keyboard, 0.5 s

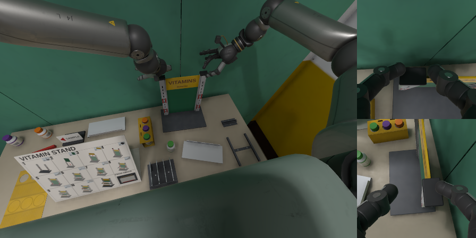R 138 424 550, -68 73 -7, -12 -2 99, 43, tips 0 -31 145, 23 101 130, 0 30 147, -23 102 129. L -89 415 533, 3 70 71, 99 -12 8, 25, tips 0 22 145, 23 -102 129, 0 -20 147, -23 -102 129. Base. Camera 786, 0 84 54, 100 0 0

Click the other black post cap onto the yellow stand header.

R> d3 r1 s15 x1
